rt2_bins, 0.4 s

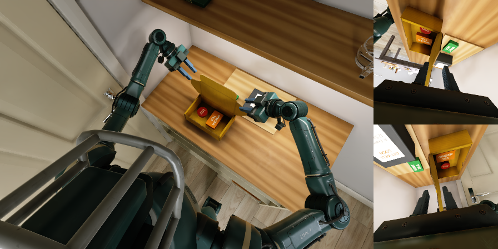R 537 -92 218, 15 73 -67, -98 18 -3, 34. L 590 185 220, -7 -70 -71, 100 -8 -2, 34. Base. Camera 157 -123 953, 26 27 -93, 45 -88 -13

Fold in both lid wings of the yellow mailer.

0 130 128 125 123 135 129 177 126 123 124 126 124 114 175 128 128 128
